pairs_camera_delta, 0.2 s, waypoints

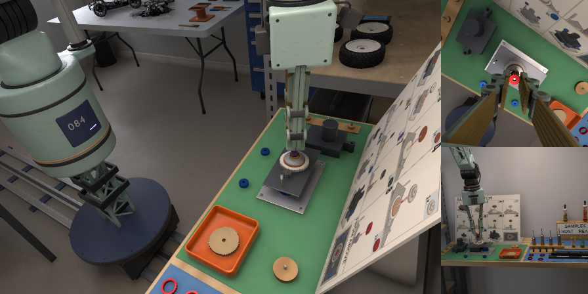R 141 -24 539, 15 75 64, -11 66 -74, 19. Camera 475, -15 -75 -65

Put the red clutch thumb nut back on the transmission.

position x=+0 y=+1 z=+0 rotation rx=+0.3 ry=+2.4 rz=+1.4 grip=+15
